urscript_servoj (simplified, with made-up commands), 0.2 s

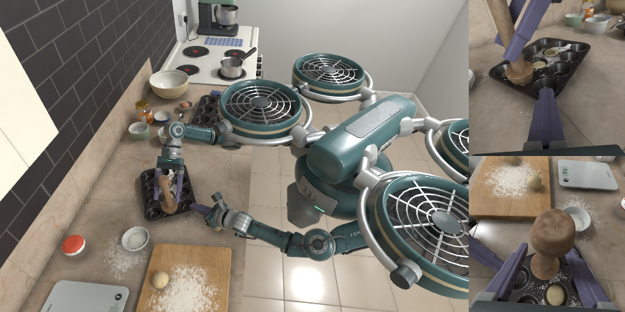R joints 33 53 6 78 81 -91 133, 426 -357 1007, 52 47 -72, 67 -74 0, 62. L joints 61 -21 -84 47 81 -20 156, 355 -309 945, 21 -88 -42, -97 -23 0, 0. Torso joints 562. Camera 620 206 1763, -47 -54 -70, -77 64 2
right: servoj([0.5804, 0.9323, 0.0973, 1.3568, 1.4084, -1.5967, 2.3202])
right: rq_move(58)
left: servoj([1.0606, -0.3723, -1.4659, 0.8201, 1.4074, -0.3492, 2.7207])
left: rq_move(255)
set_torso([0.562])

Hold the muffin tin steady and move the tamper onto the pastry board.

right: servoj([0.5767, 0.9322, 0.0991, 1.3596, 1.4088, -1.5958, 2.3210])
right: rq_move(179)
left: servoj([1.0607, -0.3714, -1.4719, 0.8201, 1.4003, -0.3553, 2.7318])
left: rq_move(253)
